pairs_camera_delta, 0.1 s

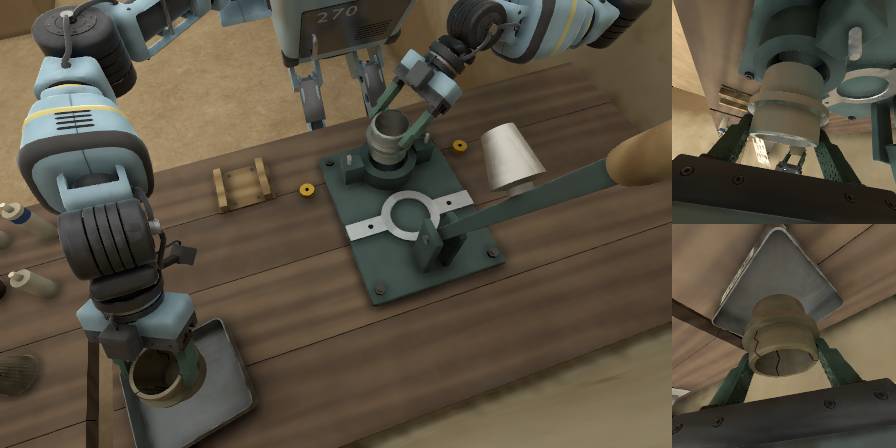R -231 193 459, -2 86 51, 99 8 -9, 73. L 100 -178 643, -60 70 38, 58 71 -40, 74. Base. Camera 602, -4 -48 -88

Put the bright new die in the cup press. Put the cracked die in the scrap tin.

R: position x=+1 y=+8 z=+16 rotation rx=-0.1 ry=+0.0 rz=+0.1 grip=-10 | L: position x=+1 y=+11 z=+20 rotation rx=+0.0 ry=-0.1 rz=+0.1 grip=-10 | base forward=+0 left=+0 turn_left=+0.0
